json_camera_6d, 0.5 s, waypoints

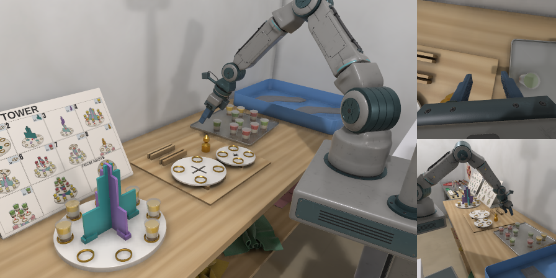R -12 -85 1420, -46 71 53, 39 -37 84, 54. Camera 630, 6 -90 -43
{"arm": {"position": [-0.012, -0.085, 1.420], "rotation": [-0.794, -0.599, 0.106, 0.395, -0.374, 0.839], "gripper": 0.054}}

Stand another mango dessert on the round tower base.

{"arm": {"position": [0.088, -0.147, 1.569], "rotation": [-0.624, -0.703, 0.340, 0.685, -0.284, 0.670], "gripper": 0.054}}
